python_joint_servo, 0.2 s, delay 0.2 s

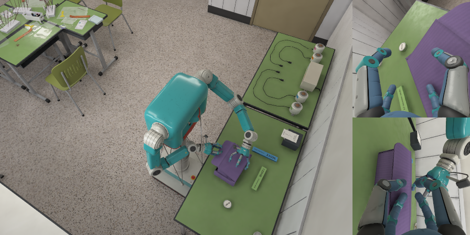R joints -2 16 -58 119 -33 -41 97, 339 18 926, 79 54 -30, 61 -60 53, 27, tips 0 -21 123, 20 0 123, 0 20 123, -20 0 123. L joints 44 23 -48 76 91 -51 32, 490 -18 927, 4 -83 -56, -100 -3 -2, 100, tips 0 57 123, 56 0 123, 0 -57 123, -56 0 123. Torso joints 538. Base. Camera 523 -735 2501, -32 44 -84, 84 54 -4
right.servo_j([-0.031, 0.275, -1.011, 2.071, -0.580, -0.707, 1.699])
right.gripper.move(0.027)
right.move_thumb(0.000, -0.021, 0.123)
right.move_index(0.020, 0.000, 0.123)
right.move_middle(0.000, 0.020, 0.123)
right.move_ring(-0.020, 0.000, 0.123)
left.servo_j([0.775, 0.406, -0.835, 1.328, 1.588, -0.896, 0.563])
left.gripper.move(0.100)
left.move_thumb(0.000, 0.057, 0.123)
left.move_index(0.056, 0.000, 0.123)
left.move_middle(0.000, -0.057, 0.123)
left.move_ring(-0.056, 0.000, 0.123)
torso.move(0.538)
base.move(0.000, 0.000, 0.000)

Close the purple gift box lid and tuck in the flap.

right.servo_j([-0.246, 0.280, -0.941, 1.974, -0.960, -0.241, 1.795])
right.gripper.move(0.036)
right.move_thumb(0.000, -0.025, 0.123)
right.move_index(0.025, 0.000, 0.123)
right.move_middle(0.000, 0.025, 0.123)
right.move_ring(-0.028, 0.000, 0.123)
left.servo_j([0.774, 0.406, -0.835, 1.327, 1.589, -0.896, 0.562])
left.move_thumb(0.000, 0.056, 0.123)
left.move_middle(0.000, -0.056, 0.123)
left.move_ring(-0.057, 0.000, 0.123)
